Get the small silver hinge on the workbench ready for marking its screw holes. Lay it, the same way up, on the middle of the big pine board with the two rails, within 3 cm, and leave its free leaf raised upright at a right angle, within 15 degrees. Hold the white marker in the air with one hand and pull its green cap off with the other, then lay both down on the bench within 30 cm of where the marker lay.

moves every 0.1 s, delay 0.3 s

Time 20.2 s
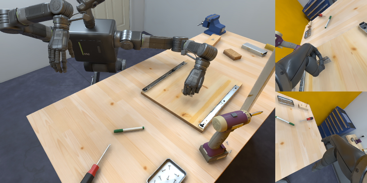C542 R424607422500600500494500400096t515488623i521606624m504606625r487607622l472604602e351579464 L564651420496600495556506583000t518462606i519450608m507455563r490458556l478458551e565629512

L511499520500520500500
L512501521499520500500
L513501522499519500500
L513503524500518501500
L513504524500515500500
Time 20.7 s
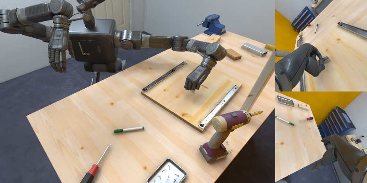C542 R424607422500600500494500400096t515488623i521606624m504606625r487607622l472604602e351579464 L569651428494600495577507563000t518462606i519450608m507455563r490458556l478458551e565627511

L512508523500511500500
L510512520
L506513514
L500511507
L496508502
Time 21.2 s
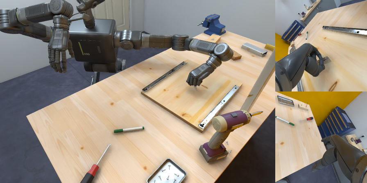C542 R424607422500600500494500400096t515488623i521606624m504606625r487607622l472604602e351579464 L576654440492600496593509536000t518462606i519450608m507455562r490458556l478458551e565626510

L496506500
L497504500
hold
hold
hold
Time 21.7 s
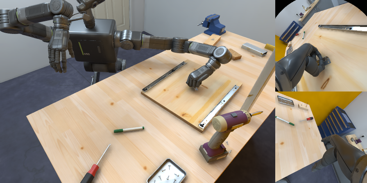C542 R424607422500600500494500400096t515488623i521606624m504606625r487607622l472604602e351579464 L577659443492600497593509535000t518462606i519450608m507455563r490458556l478458551e565631512

Lt501496498i501504497
Lt499500500i500501500
Lt500501500i500499500
Lt500502500i499498501
Lt501502500i500497501
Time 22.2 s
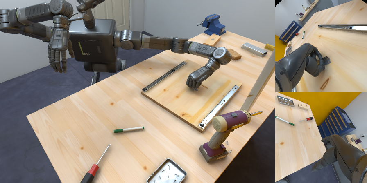C542 R424607422500600500494500400096t515488623i521606624m504606625r487607622l472604602e351579464 L576660443492600497593509535000t518462606i520450608m507455562r490458556l478458551e565631512

Lt501503500i500497500
L499498502t500508500i499489499m500501504r500500503l500501503
Lt499506500m500501506r500501504
Lt499502500m500500506r500502507l501502506
Lm500500506l500500503
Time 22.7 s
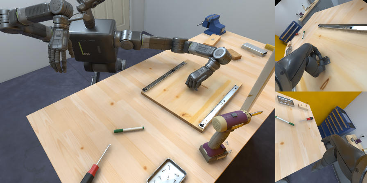C542 R424607422500600500494500400096t515488623i521606624m504606625r487607622l472604602e351579464 L576660443492600497593509535000t518466606i519446609m507455563r490458556l478458551e565631512

L499497501m500500505r500500504l501501505
L499493501m500500504r500500502l501501503
L499488501i500501500r500500502
L498482501
L498483502r500500501l500500501
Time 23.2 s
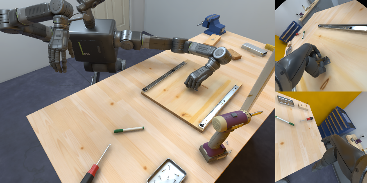C542 R424607422500600500494500400096t515488623i521606624m504606625r487607622l472604602e351579464 L577660443492600497593509535008t517469606i518437608m507456572r490460564l479460558e565631512

L499488501
hold
L499498501
hold
L497498501t500503501i499497500
